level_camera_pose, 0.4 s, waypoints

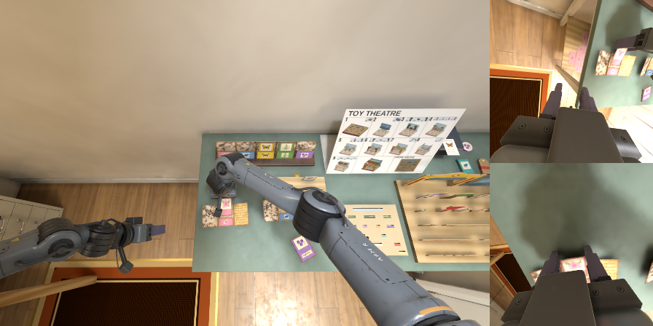R -80 869 188, 0 100 -2, 100 0 6, 50. L -300 754 51, 31 94 17, 95 -31 0, 36. Base. Head 0 69. Camera 890, 0 93 36, 100 0 0
R480717297500600498600500506050 L425688263531594517595469500036 B500500500 E500500

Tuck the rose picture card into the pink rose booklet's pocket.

R480719297500600499600500506056
